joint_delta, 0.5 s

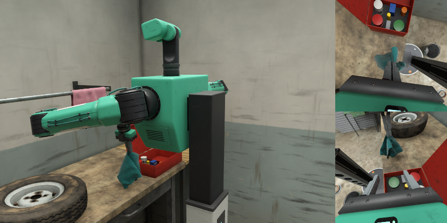R joints 63 90 -95 128 -52 42 -86, 347 -274 204, 0 79 -62, 100 0 0, 70. L joints 78 18 -96 124 -110 73 18, 360 -60 208, 0 -27 -96, -100 -1 1, 2. Torso joints 829. Base. Camera -548 971 656, 53 -83 -17, -84 -54 -2

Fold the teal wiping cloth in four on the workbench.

L500501500499501500498499 B500500500
